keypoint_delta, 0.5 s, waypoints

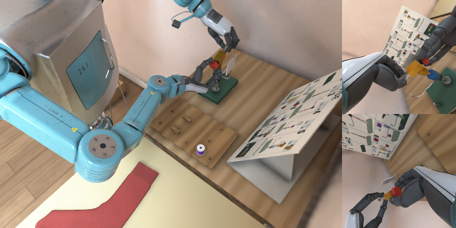R 106 549 613, 61 -28 74, 50 86 -9, 33, tips 15 23 124, 23 71 126, 7 70 126. L 157 517 675, 38 92 10, -69 21 69, 12, tips 15 -32 124, 23 -59 126, 7 -58 126. Base. Camera 1507, -5 79 60, 100 7 0

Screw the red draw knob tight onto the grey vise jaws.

R499501501492545524512452470t501500500i500499500m500500500 L500500500508499492492503508t503483495i498511496m499506498 B500500500
